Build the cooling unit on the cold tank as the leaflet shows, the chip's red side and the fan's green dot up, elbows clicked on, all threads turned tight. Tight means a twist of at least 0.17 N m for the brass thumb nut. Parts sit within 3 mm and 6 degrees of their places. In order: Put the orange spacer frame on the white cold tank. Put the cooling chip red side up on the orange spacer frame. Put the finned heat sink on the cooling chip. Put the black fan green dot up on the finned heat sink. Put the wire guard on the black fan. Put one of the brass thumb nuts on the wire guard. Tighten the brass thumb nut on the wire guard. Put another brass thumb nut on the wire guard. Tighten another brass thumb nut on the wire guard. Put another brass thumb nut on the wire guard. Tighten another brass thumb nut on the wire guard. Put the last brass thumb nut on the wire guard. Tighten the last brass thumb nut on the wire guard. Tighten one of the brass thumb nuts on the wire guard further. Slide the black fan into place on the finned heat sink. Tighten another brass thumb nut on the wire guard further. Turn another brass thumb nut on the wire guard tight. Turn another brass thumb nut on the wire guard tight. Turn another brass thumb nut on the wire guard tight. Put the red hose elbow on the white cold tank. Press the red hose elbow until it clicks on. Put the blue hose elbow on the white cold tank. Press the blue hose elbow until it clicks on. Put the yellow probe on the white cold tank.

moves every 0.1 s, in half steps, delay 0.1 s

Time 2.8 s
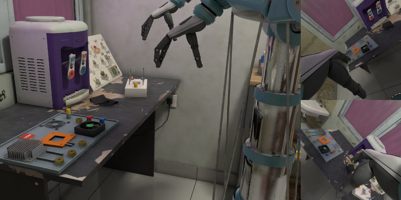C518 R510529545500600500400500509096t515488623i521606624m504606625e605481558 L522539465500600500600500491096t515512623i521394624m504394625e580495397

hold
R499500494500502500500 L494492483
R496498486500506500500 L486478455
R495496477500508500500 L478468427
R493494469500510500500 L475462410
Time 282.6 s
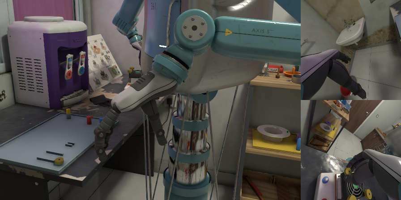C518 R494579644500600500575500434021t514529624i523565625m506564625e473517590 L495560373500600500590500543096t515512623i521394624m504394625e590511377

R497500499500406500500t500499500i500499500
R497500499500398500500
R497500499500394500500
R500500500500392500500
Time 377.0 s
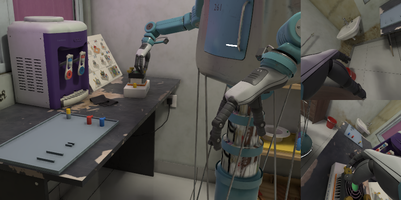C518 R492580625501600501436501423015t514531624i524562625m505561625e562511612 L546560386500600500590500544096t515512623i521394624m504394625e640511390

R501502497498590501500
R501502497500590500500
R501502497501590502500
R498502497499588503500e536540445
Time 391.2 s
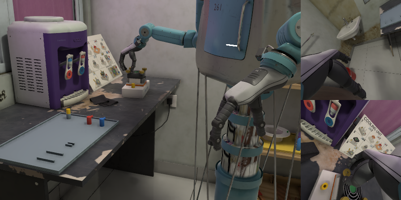C518 R473578627500600500415500553030t515524624i524570625m506570625e561534589 L545560385500600500590500544096t515512623i521394624m504394625e640511390

R500502500502498499500
hold
R500500500500500500500
hold
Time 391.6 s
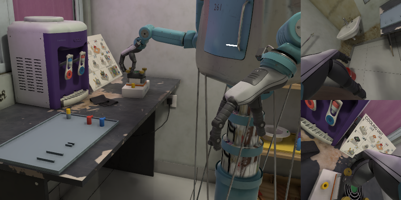C518 R473580627500600500415500553030t515524624i524570625m506570625e561534588 L546560385500600500590500544096t515512623i521394624m504394625e640511390

hold
R499500503t500505500i500496500m500495500
Rt500510500i500490500m500490500
R499500503500502500500t500505500i500499500m500498500
R498500501t501511497i499497499m500497498
R498500501500504500500t502519494i499495498m500495497
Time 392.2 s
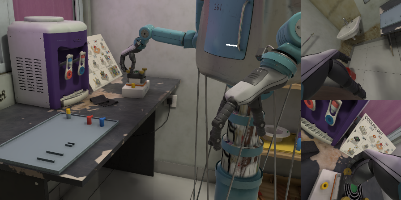C518 R473580627500600500415500553020t515528625i524564625m506563625e561534588 L546560385500600500590500544096t515512623i521394624m504394625e640511390

R498500501500506500500t502521493i499492498m500493497
R497498502500510500500t502521493i499491498m499492498
R497498502500514500500t502522493
R497498502500524500500
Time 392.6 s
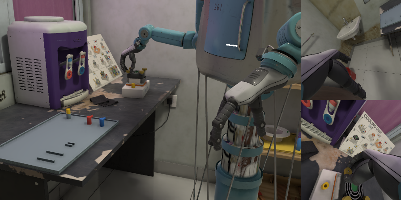C518 R473580627501600500418501557017t515531624i524563625m506561623e560535587 L546560385500600500590500544096t515512623i521394624m504394625e640511390

R497498502501532502500i499492497
R497500502501534502500t504522492
R497500502500530500500
R497498502502524499500
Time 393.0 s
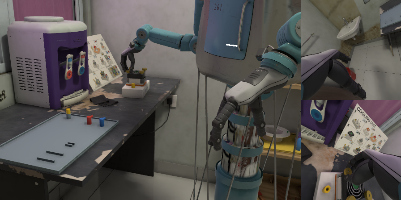C518 R473580627500600499431500572016t512531624i524563624m505560624e557538582 L546560385500600500590500544096t515512623i521394624m504394625e640511390

R497498502502518499500t507521492
hold
Rt509521493i498491497
hold
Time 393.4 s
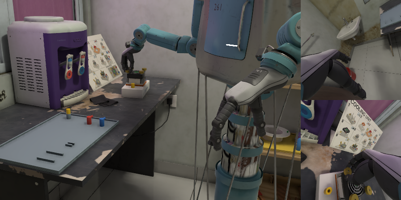C518 R473580627501600500441501580014t512532623i524563624m505560624e554540579 L546560385500600500590500544096t515512623i521394624m504394625e640511390

hold
R497498502501516502500
R495498503501532502500
R495498503500534500500
R495498503500530500500
